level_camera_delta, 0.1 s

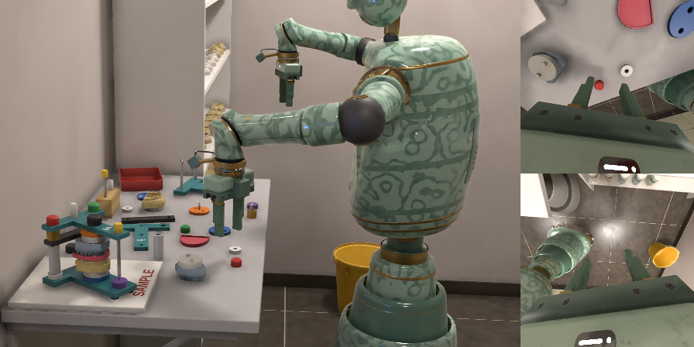R 93 439 2361, 0 100 -1, -26 1 97, 60. L -51 562 1536, 0 100 0, 64 0 77, 47. Base. Camera 1486, 1 28 96, 100 -3 0

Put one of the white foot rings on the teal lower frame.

R500500500500500500500 L500500499500500500500 B507465501
